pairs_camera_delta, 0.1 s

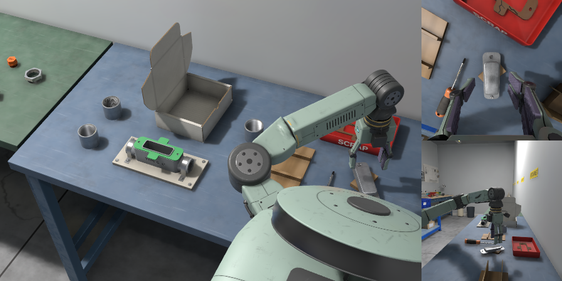R 405 53 1534, 4 69 72, 100 -9 2, 66. Base. Camera 1249, -5 -69 -72

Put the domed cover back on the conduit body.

position x=+0 y=+16 z=+17 rotation rx=+0.0 ry=-0.2 rz=-0.3 grip=-10 | base forward=+0 left=+0 turn_left=+0.0
